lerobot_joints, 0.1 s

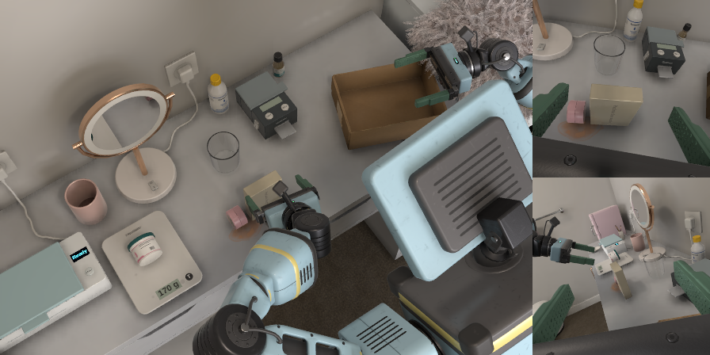R joints 83 48 -29 102 -57 52 -41, 573 -167 283, 27 96 -7, 96 -28 -9, 110. L joints -6 133 41 136 -138 54 99, 545 211 207, 82 -10 -56, -13 -99 -2, 110. Torso joints 300. Camera -57 564 1606, 41 -22 -89, -54 -84 -3
{"right_j1.pos": 83.1, "right_j2.pos": 48.3, "right_j3.pos": -28.9, "right_j4.pos": 101.8, "right_j5.pos": -56.8, "right_j6.pos": 52.5, "right_j7.pos": -40.7, "right_grip.pos": 100, "left_j1.pos": -5.7, "left_j2.pos": 132.6, "left_j3.pos": 40.9, "left_j4.pos": 136.2, "left_j5.pos": -137.8, "left_j6.pos": 54.3, "left_j7.pos": 99.3, "left_grip.pos": 100, "t1.pos": 299.7}

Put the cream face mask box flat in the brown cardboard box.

{"right_j1.pos": 82.9, "right_j2.pos": 48.3, "right_j3.pos": -28.9, "right_j4.pos": 101.9, "right_j5.pos": -56.8, "right_j6.pos": 52.4, "right_j7.pos": -40.8, "right_grip.pos": 100, "left_j1.pos": -15.6, "left_j2.pos": 135.7, "left_j3.pos": 45.5, "left_j4.pos": 132.1, "left_j5.pos": -135.1, "left_j6.pos": 58.5, "left_j7.pos": 101.3, "left_grip.pos": 100, "t1.pos": 300.5}
